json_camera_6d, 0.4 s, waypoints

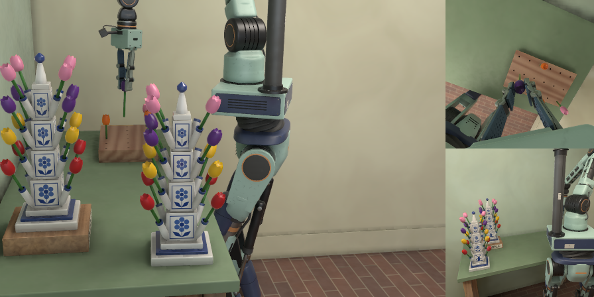R -329 -218 2007, -7 97 24, -72 -22 66, 25. Base. Camera 643, 3 -96 -29
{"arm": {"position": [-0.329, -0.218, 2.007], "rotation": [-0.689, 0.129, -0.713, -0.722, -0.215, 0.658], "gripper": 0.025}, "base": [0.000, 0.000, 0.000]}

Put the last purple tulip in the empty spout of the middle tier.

{"arm": {"position": [-0.276, -0.187, 1.872], "rotation": [-0.631, 0.075, -0.772, -0.769, -0.192, 0.610], "gripper": 0.001}, "base": [0.000, 0.000, 0.000]}
